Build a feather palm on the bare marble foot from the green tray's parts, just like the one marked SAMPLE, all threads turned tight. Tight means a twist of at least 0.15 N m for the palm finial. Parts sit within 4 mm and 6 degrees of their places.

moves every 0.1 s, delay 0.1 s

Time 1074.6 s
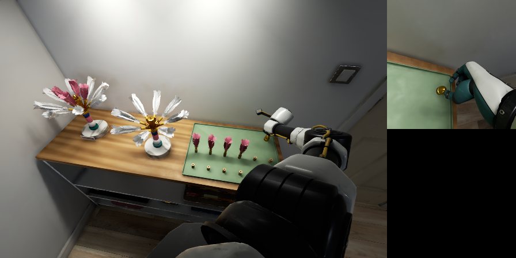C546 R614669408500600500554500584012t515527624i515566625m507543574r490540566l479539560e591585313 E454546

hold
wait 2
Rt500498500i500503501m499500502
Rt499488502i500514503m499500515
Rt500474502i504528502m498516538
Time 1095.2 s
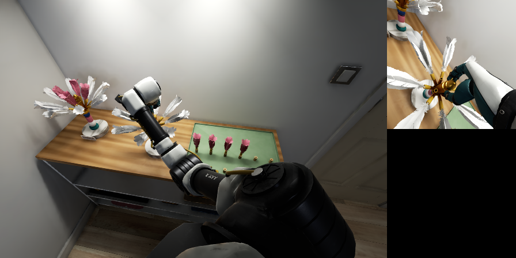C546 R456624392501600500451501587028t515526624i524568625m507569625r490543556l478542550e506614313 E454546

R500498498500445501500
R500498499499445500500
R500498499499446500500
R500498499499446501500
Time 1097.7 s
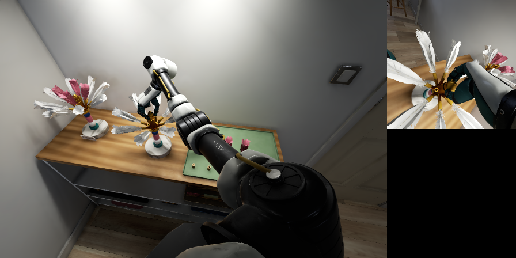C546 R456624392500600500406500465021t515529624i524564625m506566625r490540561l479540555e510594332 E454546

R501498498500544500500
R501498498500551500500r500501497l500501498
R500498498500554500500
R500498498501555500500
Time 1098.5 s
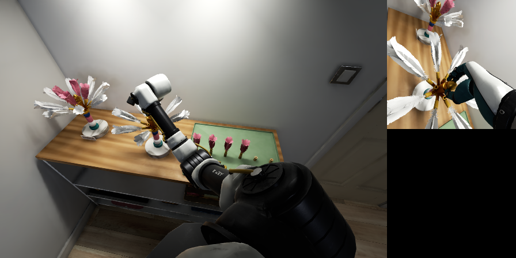C546 R455624392500600499453501588021t516530624i524565625m506566625r490542557l478542552e504614312 E454546

R501498498500555499500
R501498498500555499500
R501499498500555499500
R501499499500554499500
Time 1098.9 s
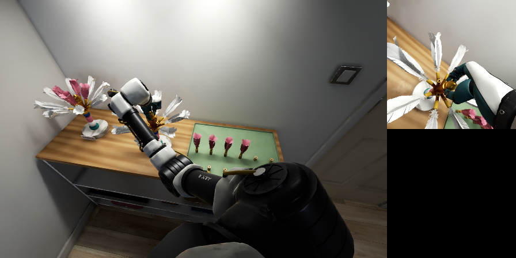C546 R455624392499600499529501596021t516529624i524564626m506565625r490543556l478542551e489607309 E454546

R501498498500550499500
R501498498500544499500
R501498498500536499500t499511497m501495499r500501500
R501498497500521499500
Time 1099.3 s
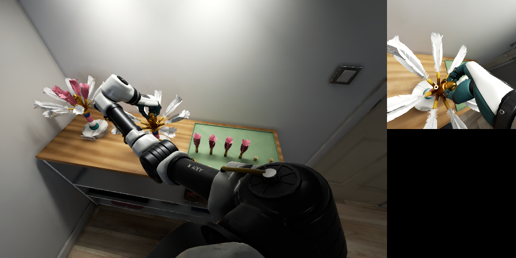C546 R455624392500600500583500556021t516529624i524564626m506565625r490543556l478542551e480592315 E454546

hold
hold
R501499498499500501500
R501499498
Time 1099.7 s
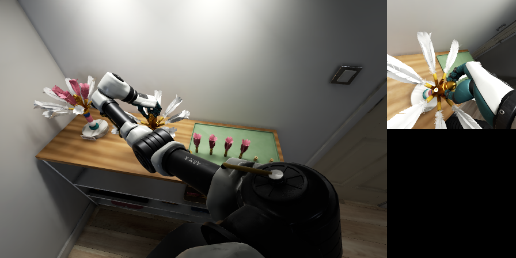C546 R455624392500600501589499545021t515529624i524564626m507565626r490543556l478542551e479589315 E454546

hold
R501499498499498500500t500507499i499496499m500497499
R501499498500496500500t500502500i500499500m500499500
R501499497500489500500t500498500i500502500m500502500
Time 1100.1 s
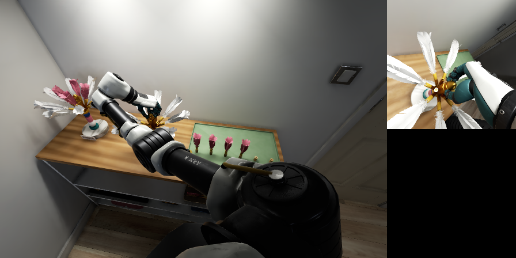C546 R455624392500600500589500546021t515528624i524564626m507565626r490543556l478542551e479590315 E454546

R501499497499474501500t500497500i500504500m500504500
R501499498499460501500t499496500i500504500m500505500
R501499499500452500500
R501498499501448500500t500499500i500503500m500502500r500499502l500499501
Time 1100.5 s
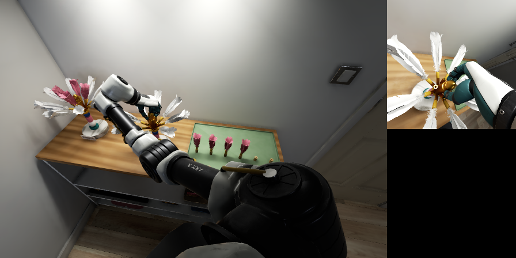C546 R456624392500600499563501578029t515525625i525568626m507569626r490543556l478542551e486603310 E454546

R501498499500445500500r500497503l500499504
R501498499500445500500i499501500r500498507l500499503
R500498499500446500500r500500505l501499506
R500498499500445501500m499499500r500500504l501500503
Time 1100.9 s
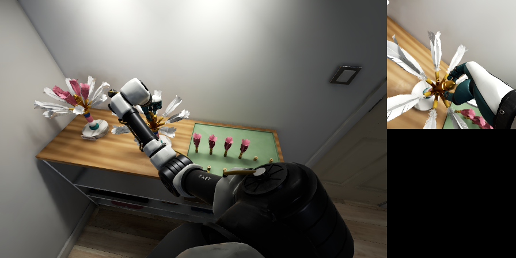C546 R456624392501600499490501600031t515524625i524570626m507570626r490541561l478540554e499613310 E454546

R500498499500445501500r500500502l500500503
R500498498500446500500r500500502l500500502
R500498498500446500500r500500502
R500498499499446501500
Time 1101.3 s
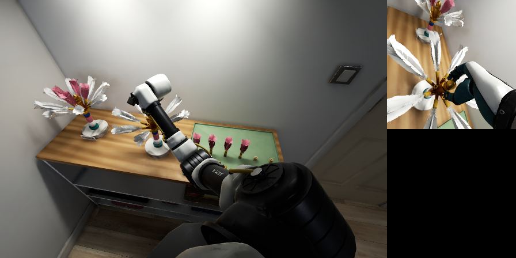C546 R455624392501600500423501563031t515524625i524570626m506570626r490541564l478540558e513611320 E454546

R500498500499446501500r500499501l501500501
R500498500499447501500r500499501
R500497499499453501500
R500497498500459501500l500499501
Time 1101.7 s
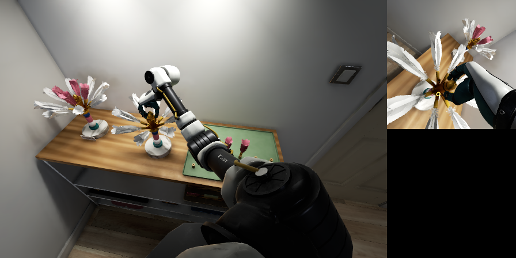C546 R455625393501600500400501492031t515524625i524570626m506570626r490540566l479540559e512598331 E454546

R500497498500466500500
R500498497500480500500
hold
R501498498
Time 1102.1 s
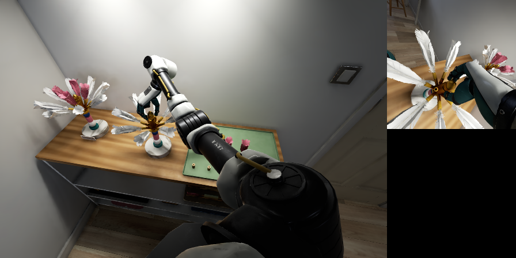C546 R455624392500600500411500455031t515524625i524570626m506570626r490540566l479539560e506588334 E454546

hold
hold
hold
hold
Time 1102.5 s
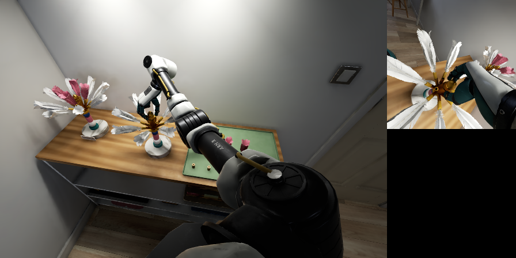C546 R455624393500600500411500455031t515524625i524570626m506570626r490540566l479539560e505588334 E454546

R499498498
hold
hold
Rt500503500i500496500m500497500
Rt500506500i500493500m500494500
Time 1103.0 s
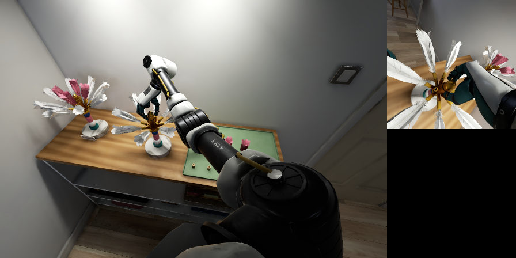C546 R455624393500600500411500455031t515524625i524570626m506569626r490540566l479539560e505588334 E454546

Ri500493500
R500499498500502500500t500505500i500493500m500494500
R501499498501515500500t500503499i500496499m500498499
R501499498501529500500t500508498i499495498m500497498r500500499l500500498
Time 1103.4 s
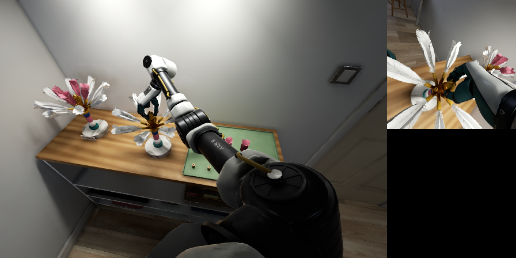C546 R455624393500600500409500458022t515527625i524564627m506564626r490540566l479539560e507591333 E454546

R502499498500537500500t501513496i499494497m500496497r500500497l501500497
R501499498500545500500m500495498
R500499498500551500500t503511497m500494498r500500497l501501497
R500498497500554500500i498492498r500500497
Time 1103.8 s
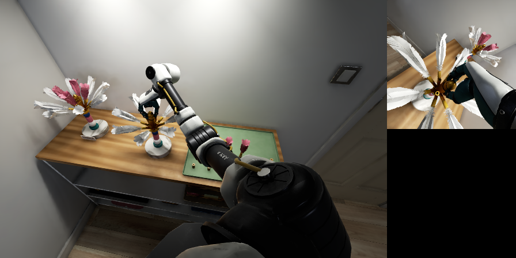C546 R455625392501600500401501514021t514529624i525565625m506565625r490540563l479539557e515606325 E454546

R499498497500554500500l501500498
R499498497500555500500r500500497l500500498
R499498498500555500500
R499498498500555499500r500500497l500500498
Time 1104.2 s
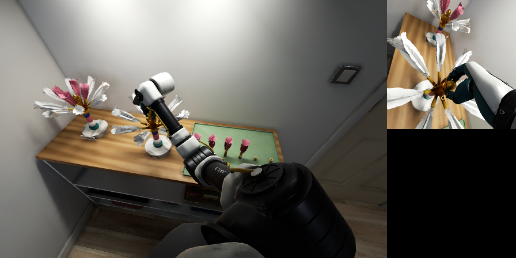C546 R455625392500600500440500580021t515529624i524565626m506565625r490540560l479539554e507614314 E454546

R499498498500555499500
R499498498500555499500t503511497r500501498l500501498
R499498498500555499500
R499498498500555499500
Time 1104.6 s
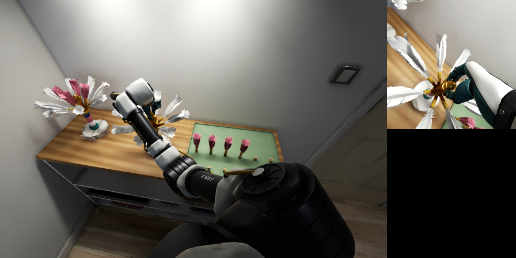C546 R455625393499600500514501599021t515529624i524565626m506564625r491540558l479540552e492610309 E454546

R499498498500553499500i499493498r499501499l500501499
R499498499499548499500
R499498499499543499500
R499498499499534499500m500495498r500502499
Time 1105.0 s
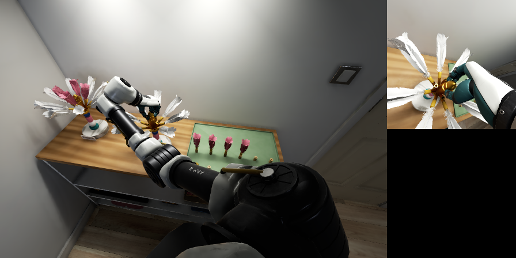C546 R455625393499600500576500565021t515528624i524564625m506564625r490541557l478541551e481595314 E454546

R499498498500519500500
R500498498
hold
R500498498499500500500
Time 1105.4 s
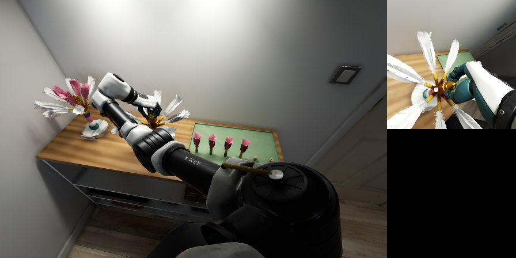C546 R455625393500600501589500545021t515529624i524564625m506564625r490543556l478541551e479589316 E454546

R499498499499499500500t502507498i499496499m500497499
R499498499499496500500t500501500i500499500m500499500
R500498498500488500500t500498500i500502500m500502500
R500498498500474500500t500496500i500504500m500504500
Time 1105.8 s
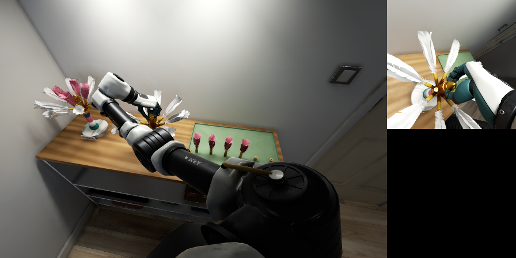C546 R455625393500600500586500552023t515527624i524565626m506565626r490543556l478541551e480591315 E454546

R500499498500462500500t500496500i500504500m500504500
R500498498500453500500t500497500
R501498497500448500500t500499500i500502500m500502500r500499501l500499501
R501498497500445500500r500499502l501498503
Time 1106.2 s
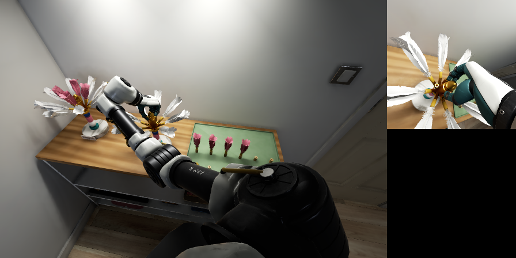C546 R455625392500600499547501588030t515524624i524569626m506569626r490543556l478541551e489607309 E454546

R501498498501445500500r500498506l501498505
R501498499501446500500r500499504
R501498499500446500500
R500498499500446500500r500498503l500500502
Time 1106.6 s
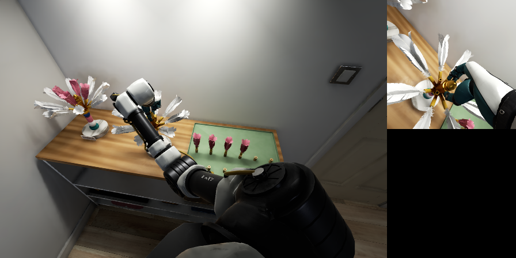C546 R455625392501600500462501593031t515524624i524570626m506570625r490541561l479539556e503614312 E454546

R500498499500445500500r500498503
R500498499499445501500r500499503l500500502
R501497499499445501500i499500500r500500502l500500502
R501497499499445501500
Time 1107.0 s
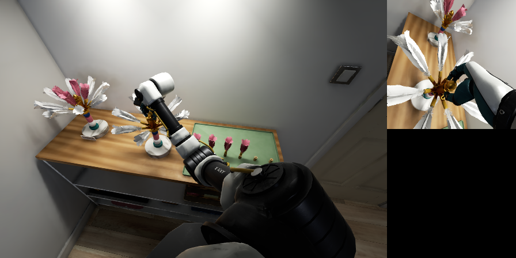C546 R455625392501600500408501538031t515524624i524570626m506570625r490539564l479539558e515609323 E454546

R501497499499447500500r500501502l500500502
R500497499499453500500
R500498499500459501500
R500498498500466501500
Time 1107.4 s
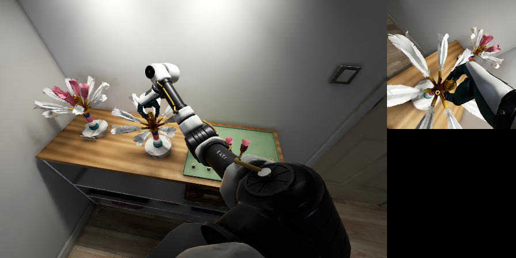C546 R455625392501600500403501477031t515524624i523570626m506570625r490540566l478539560e509594332 E454546

R500497498500481500500
hold
R501498497500499500500
hold
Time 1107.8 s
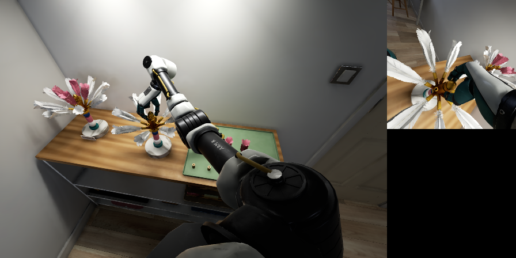C546 R455625393500600500411500455031t515524624i523570626m506570625r490540566l478539560e505588334 E454546

hold
R500498499t500504500i500494500m500495500
hold
Rt500504500i500494500m500495500
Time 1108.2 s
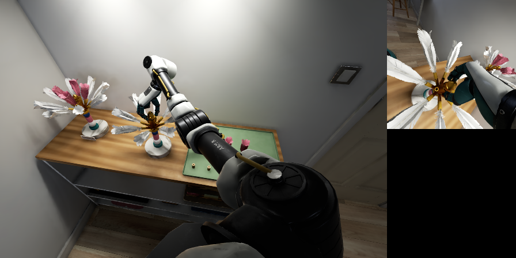C546 R455625393500600500411500454027t515525624i523567626m506568626r490540566l478539560e505588334 E454546

R500498498501503500500t500504500i500499499
R501498498501515500500t501500500i500498499
R501498498500529500500t501504499i500496499m500497499r500500499l501500499
R501498498500538500500t501509498i499493499m500495498r500500497l501500497
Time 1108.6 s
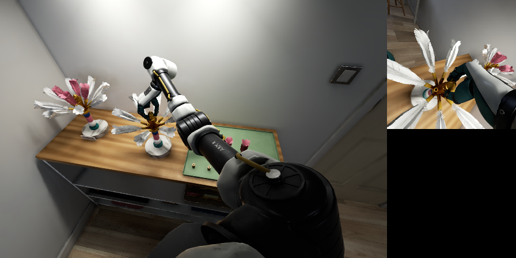C546 R455625392500600500405500467024t515527624i524566625m506566626r490540566l478539560e510595332 E454546

R501498498500545500500t501511497i499493498m500494497
R500499498500551500500i499493498r500500497
R500499498500553500500r500500497l501500497
R500498498500554500500
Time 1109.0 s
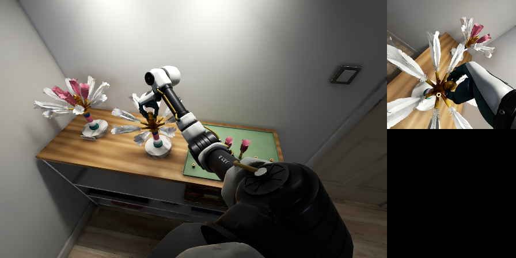C546 R455625392500600500406500533021t515529624i524565625m506565625r490540563l479539557e515609323 E454546

R500498498500555500500r500500497
R500498498500555499500r500500497l500500498
R500498498500555499500
R500498499500555499500r500501497l500500498
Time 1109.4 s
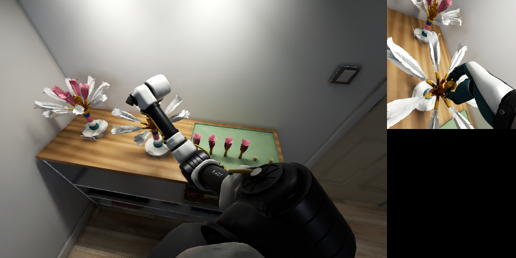C546 R455625392500600499456501590021t515529624i524565625m506565625r491540559l479539554e503614311 E454546

R500498498500555499500
R500498498500555499500
R500498499500555499500r499501499l500501499
R500498499500553499500
